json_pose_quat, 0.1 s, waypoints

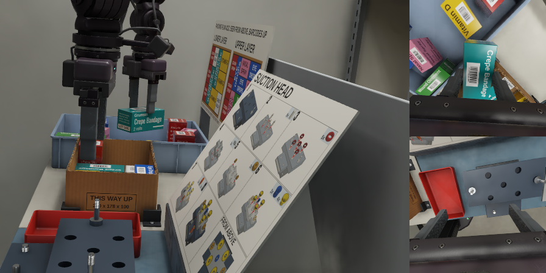R 408 -348 220, 0 0 -100, 0 -100 0, 110. L 463 219 178, 0 1 -100, 69 -72 -1, 52. Base. Camera 491 -1118 409, 10 97 -22, 99 -8 9
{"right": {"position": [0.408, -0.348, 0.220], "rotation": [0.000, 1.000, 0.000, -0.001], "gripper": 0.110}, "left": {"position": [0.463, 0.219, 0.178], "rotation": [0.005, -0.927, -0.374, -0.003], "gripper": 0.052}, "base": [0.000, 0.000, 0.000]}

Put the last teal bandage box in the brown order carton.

{"left": {"position": [0.461, 0.195, 0.177], "rotation": [0.003, -0.943, -0.333, -0.003], "gripper": 0.047}}
